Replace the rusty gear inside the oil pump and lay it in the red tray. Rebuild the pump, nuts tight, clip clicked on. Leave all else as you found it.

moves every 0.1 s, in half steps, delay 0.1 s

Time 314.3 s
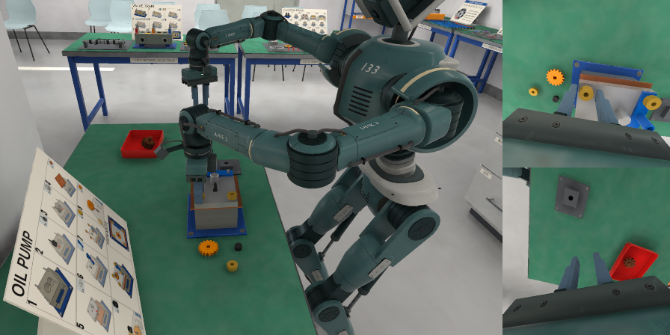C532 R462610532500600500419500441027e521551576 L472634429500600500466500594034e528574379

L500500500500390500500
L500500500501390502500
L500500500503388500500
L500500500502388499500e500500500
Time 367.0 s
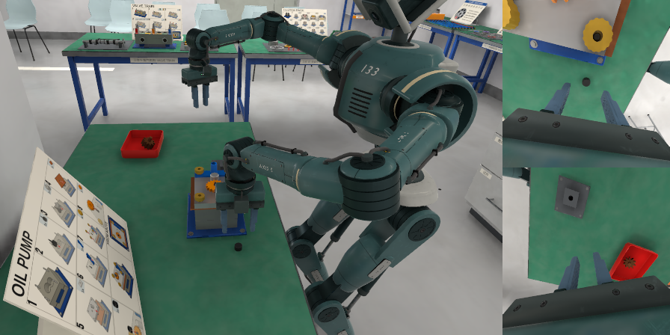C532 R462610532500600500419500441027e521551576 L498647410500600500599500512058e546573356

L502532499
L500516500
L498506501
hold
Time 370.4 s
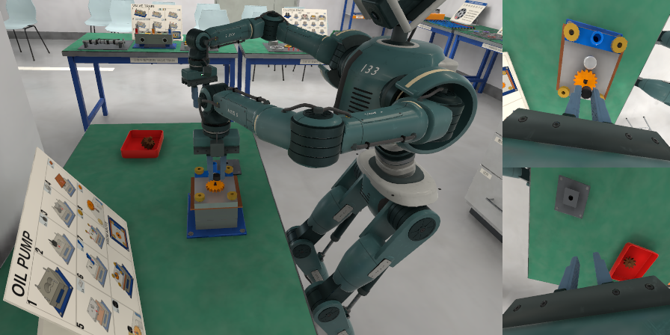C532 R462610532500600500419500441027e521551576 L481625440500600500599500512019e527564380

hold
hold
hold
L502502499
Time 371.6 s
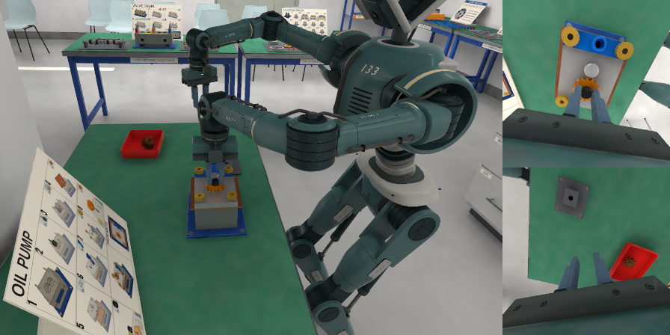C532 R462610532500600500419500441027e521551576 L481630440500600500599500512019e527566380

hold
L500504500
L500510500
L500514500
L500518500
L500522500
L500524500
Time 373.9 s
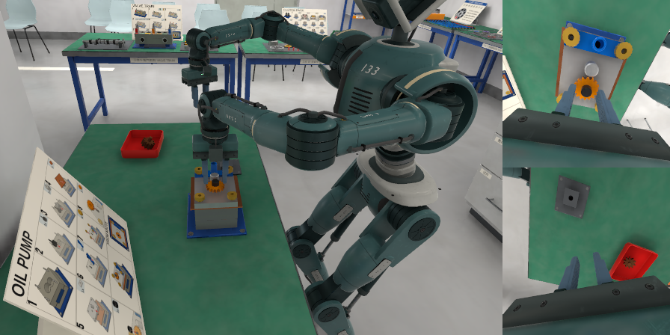C532 R462610532500600500419500441027e521551576 L481629440500600500599500512047e527566380

hold
hold
hold
L500498500
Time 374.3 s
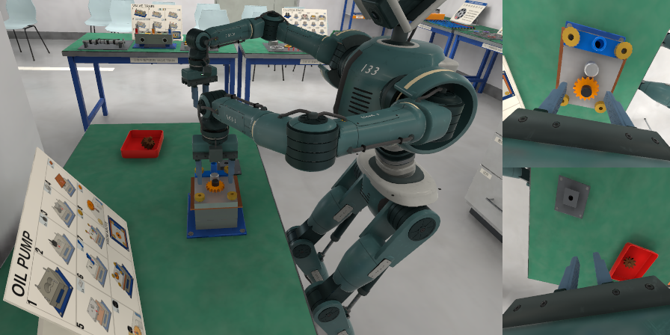C532 R462610532500600500419500441027e521551576 L481629440500600501599500512069e527566380

L500488500
L500468500e502478499
L502446499e502466499
L510434499
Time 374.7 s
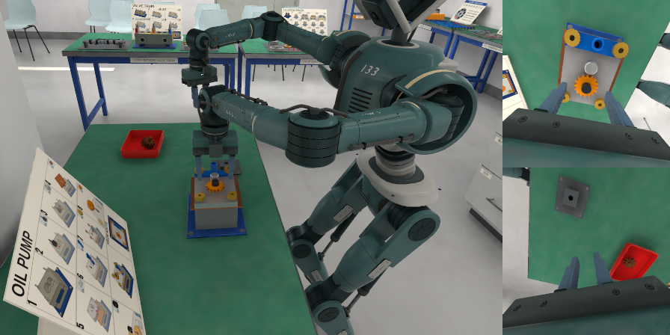C532 R462610532500600500419500441027e521551576 L481622440500600501599500512069e527562380

L523434502
L544444502
L572456501
L591470501
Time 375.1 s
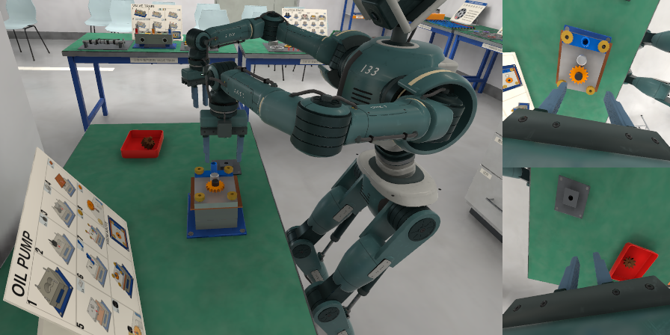C532 R462610532500600500419500441027e521551576 L491610440500600500599500512069e530556375

L598482503e525482465
L600488504e523480472
L600490504
L596490505
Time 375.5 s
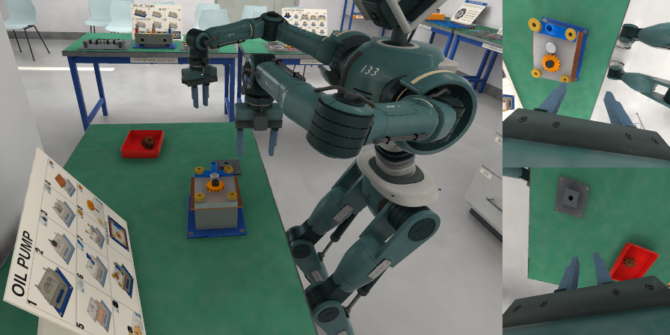C532 R462610532500600500419500441027e521551576 L512606441499600500599501512069e536552368

L589492503
L571494503
L547496502
L525498502
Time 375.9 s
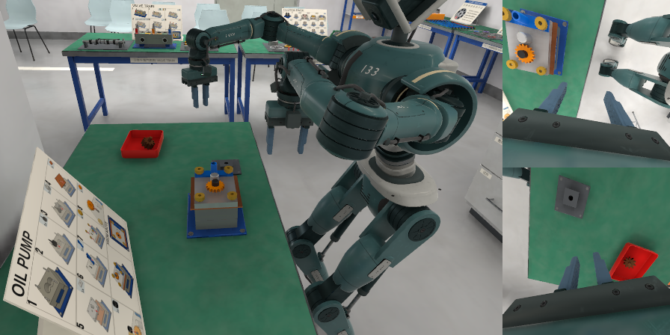C532 R462610532500600500419500441027e521551576 L528604441499600500599501512069e538551366

hold
L503500500
L500500500499500498500
hold
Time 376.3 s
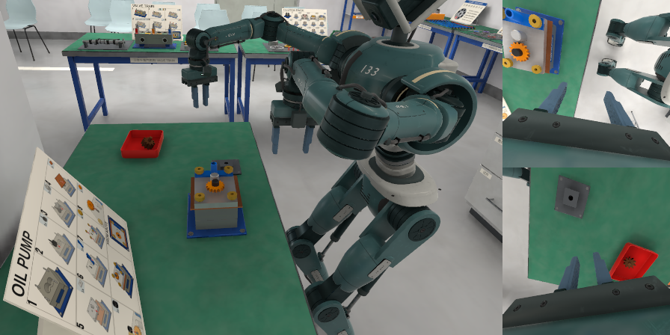C532 R462610532500600500419500441027e521551576 L529604441500600500599500512069e538551366

hold
hold
hold
hold
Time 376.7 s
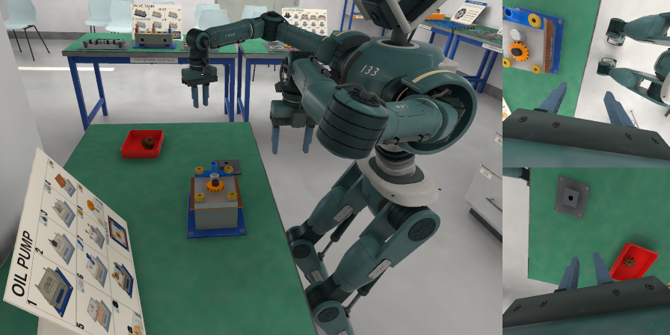C532 R462610532500600500419500441027e521551576 L529604441500600500599500512069e538551366

hold
hold
hold
hold
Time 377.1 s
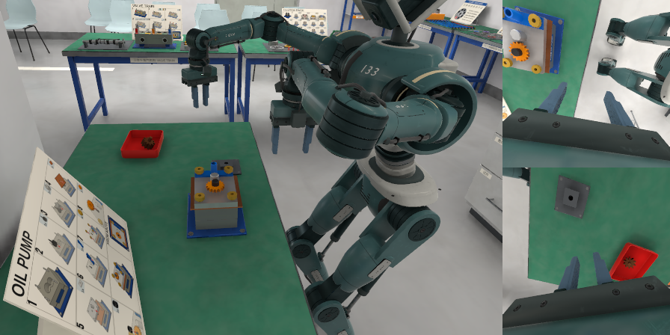C532 R462610532500600500419500441027e521551576 L529604441500600500599500512069e538551366

done
